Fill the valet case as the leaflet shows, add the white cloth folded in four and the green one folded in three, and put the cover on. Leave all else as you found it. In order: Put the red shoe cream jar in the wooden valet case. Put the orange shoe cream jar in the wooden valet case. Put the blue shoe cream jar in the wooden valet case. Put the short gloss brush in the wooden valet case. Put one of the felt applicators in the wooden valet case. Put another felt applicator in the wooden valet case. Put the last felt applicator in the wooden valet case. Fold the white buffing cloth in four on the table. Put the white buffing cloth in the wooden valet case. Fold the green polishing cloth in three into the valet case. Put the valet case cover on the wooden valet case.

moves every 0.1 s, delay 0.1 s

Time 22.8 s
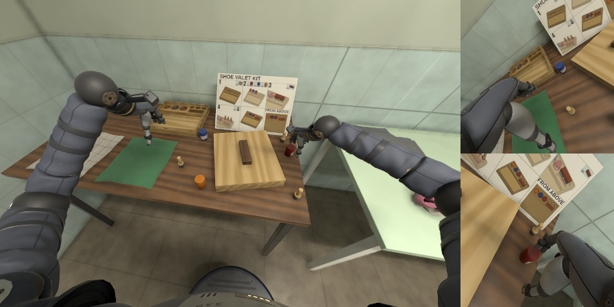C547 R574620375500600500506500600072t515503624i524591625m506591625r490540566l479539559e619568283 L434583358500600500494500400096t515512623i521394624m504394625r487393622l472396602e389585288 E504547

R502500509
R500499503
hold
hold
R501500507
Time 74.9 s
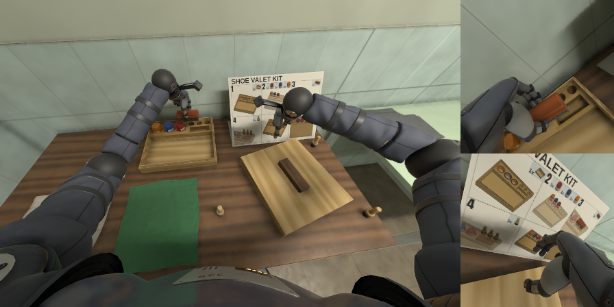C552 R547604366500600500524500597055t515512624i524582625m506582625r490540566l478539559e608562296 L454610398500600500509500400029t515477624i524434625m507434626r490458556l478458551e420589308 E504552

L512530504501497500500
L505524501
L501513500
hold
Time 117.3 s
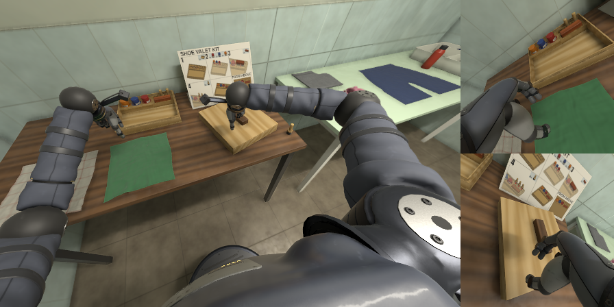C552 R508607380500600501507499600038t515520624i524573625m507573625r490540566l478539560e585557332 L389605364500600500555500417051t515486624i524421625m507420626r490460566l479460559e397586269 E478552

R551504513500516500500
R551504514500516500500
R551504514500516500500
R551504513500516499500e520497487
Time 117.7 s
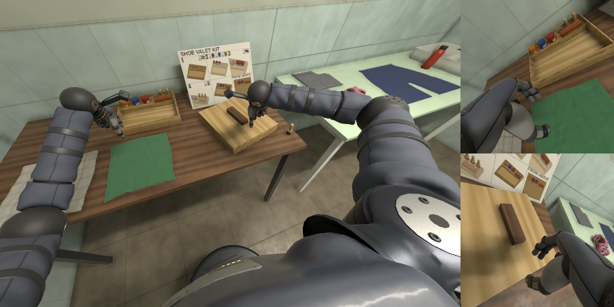C552 R530609386499600500531500595038t515520624i524573625m507573625r490540566l478539560e596558326 L389605364500600500555500417051t515486624i524421625m507420626r490460566l479460559e397586269 E478552

R551504513500516499500e518494488
R551504514500516500500
R550504514500516500500
R551504513500516500500
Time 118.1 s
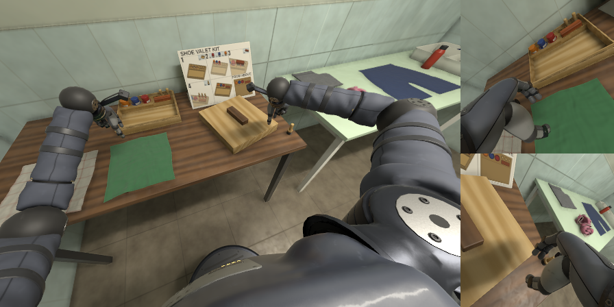C552 R550611391500600500550500586038t515520624i524573625m507573625r490540566l478539560e602556321 L389604364500600501555500417051t515486624i524421625m507420626r490460566l479460559e397586269 E478552

R550504513500516500500
R548504513500515500500
R544504512500514499500
R532507508500510499500
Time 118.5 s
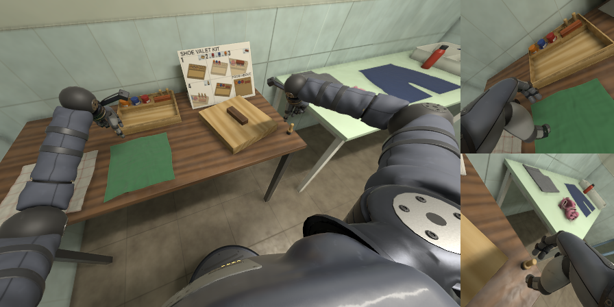C552 R574613397500600500571500571038t515520624i524573625m507573625r490540566l478539560e607556317 L389604364500600501555500417051t515486624i524421625m507420626r490460566l479460559e397586269 E478552

R519509505500506500500
R508506502
hold
hold
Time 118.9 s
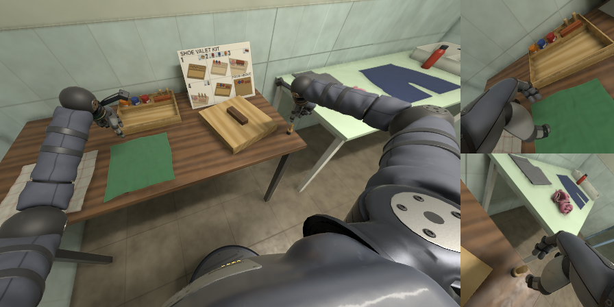C552 R579615399500600500574501567038t515520624i524573625m506573625r490540566l478539560e608557316 L389604364500600500555500417051t515486624i524421625m507420626r490460566l479460559e397586269 E478552

hold
hold
R499508500t500504500i500496500m500495500
R499516499e497501503
R499522499t500504500m500495500
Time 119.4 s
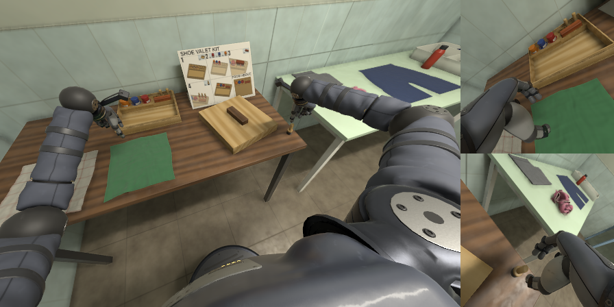C552 R579618399500600500574500567034t515522624i524571625m506571625r490540566l478539560e607557317 L389604364500600501555500417051t515486624i524421625m507420626r490460566l479460559e397586269 E478552

R498524500t500504500i500497500m500495500
R499522499i500497500m500495500
R499515500t500504500i500497500m500495500
R500508500t500504500i500497500m500495500
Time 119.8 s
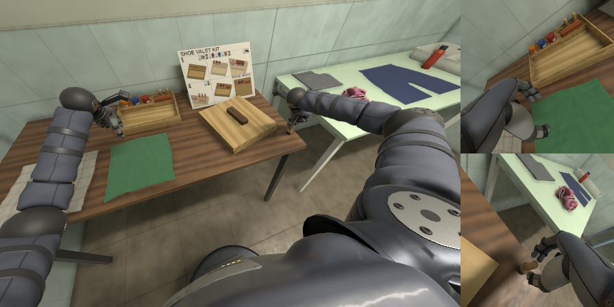C552 R578628398500600500574500567024t515526624i524567625m506564625r490540566l478539560e606560318 L389605364500600500555500417051t515486624i524421625m507420626r490460566l479460559e397586269 E478552

Rt500504500i500497500m500495500
Rt500504500i500497500m500495500
Rt500504500i500497500m500495500
Rt500504500i500497500m500495500
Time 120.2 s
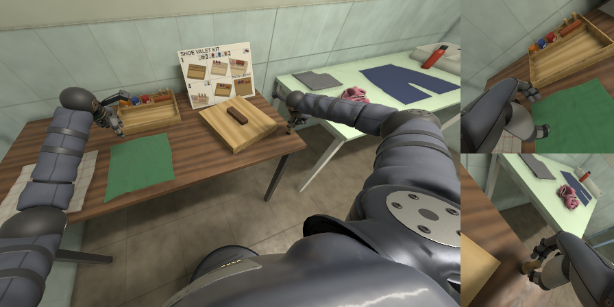C552 R578629398500600500574500567015t515531624i524563625m506558625r490540566l478539560e606560318 L389605364500600500555500417051t515486624i524421625m507420626r490460566l479460559e397586269 E478552

Rt500499500i500496500m500499500
Rm500501500
Ri500496500m500501499
Ri500496501
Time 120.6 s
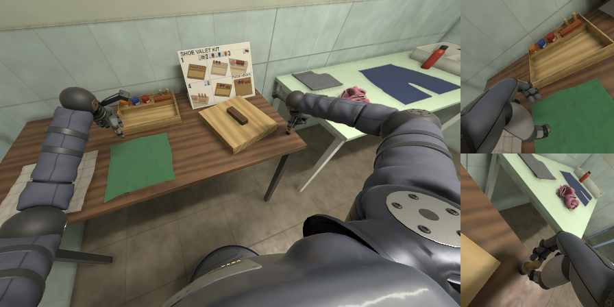C552 R578629398500600500574500567013t515530624i524559625m507558626r490540566l478539560e606560318 L389605364500600500555500417051t515486624i524421625m507420626r490460566l479460559e397586269 E478552

R500498500i500496500
R500488500i500494500
R498478499t500503499i499498499m500499500
R487471496500497500500t500508498i499497499m500497499r500500498l501501498
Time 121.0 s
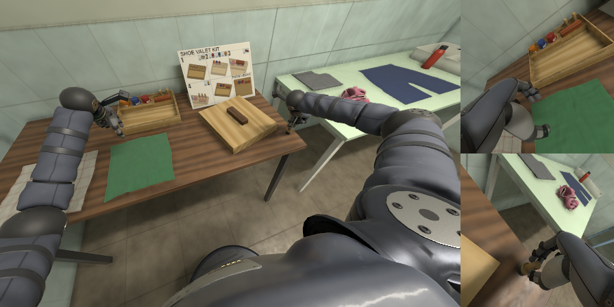C552 R578627398500600500574500567012t515530624i524555626m507558625r490540566l478539560e606560317 L389605364500600500555500417051t515486624i524421625m507420626r490460566l479460559e397586269 E478552

R475469493500492500500i499499498m500498499r500500497l501500497
R462474490500488500500i499497499l501500497
R454482488500486500500t501507499i499496499m499497499r500500497l500500497e494496506
R451486487500484500500t501507499i499495499r500500497e492496508
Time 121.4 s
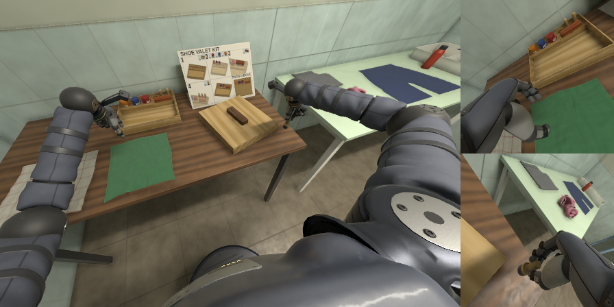C552 R565614395500600500565500576010t515532624i524556626m507557625r490540564l479539557e605556318 L389605364500600500555500417051t515486624i524421625m507420626r490460566l479460559e397586269 E478552

R451486487500484500500i499495498r500500497l501501498e489497510
R451487486499484500500t502508498i499495498m500496499r500500497l501501498e487498511
R451486487499485500500l500501498
R451486487500485500500r500501497l500500498
